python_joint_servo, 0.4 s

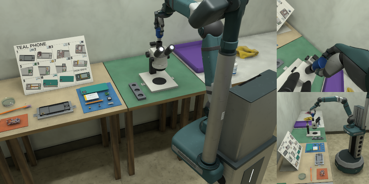R joints 15 16 76 50 0, 648 -146 346, 2 0 -100, 96 -27 2, 36, tips 15 20 124, 21 72 125, 4 71 125. Torso joints 509. Base. Camera -525 818 947, 68 -47 -56, -58 -82 -2
arm.servo_j([0.269, 0.287, 1.318, 0.870, 0.003])
arm.gripper.move(0.036)
arm.move_thumb(0.015, 0.020, 0.124)
arm.move_index(0.021, 0.072, 0.125)
arm.move_middle(0.004, 0.071, 0.125)
torso.move(0.509)
base.move(0.000, 0.000, 0.000)

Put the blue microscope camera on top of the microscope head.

arm.servo_j([0.270, 0.292, 1.368, 0.823, 0.005])
arm.gripper.move(0.022)
arm.move_thumb(0.017, 0.039, 0.121)
arm.move_index(0.021, 0.060, 0.123)
arm.move_middle(0.005, 0.065, 0.124)
